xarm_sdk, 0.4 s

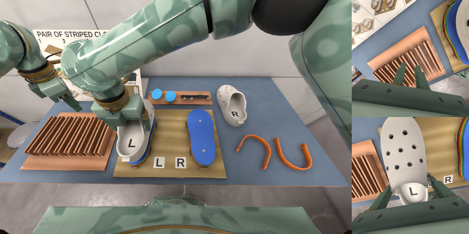R 372 144 127, 0 0 -100, 0 -100 0, 96. L 455 360 135, 0 0 -100, -71 -71 0, 24. Base. Head 0 55. Camera 180 1 456, 57 0 -82, 0 -100 0
right.set_servo_cartesian([371.6, 144.1, 126.6, -180.0, 0.0, -0.1])
right.set_gripper_position(739)
left.set_servo_cartesian([455.2, 360.5, 135.0, 179.9, 0.1, -45.2])
left.set_gripper_position(189)
base.move(0.0, 0.0, 0.0)
head.move(0.0, 55.0)

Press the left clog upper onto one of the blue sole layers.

right.set_servo_cartesian([371.5, 145.6, 116.9, -179.6, 0.1, -0.4])
right.set_gripper_position(693)
left.set_servo_cartesian([455.3, 360.1, 135.4, 179.9, 0.1, -45.2])
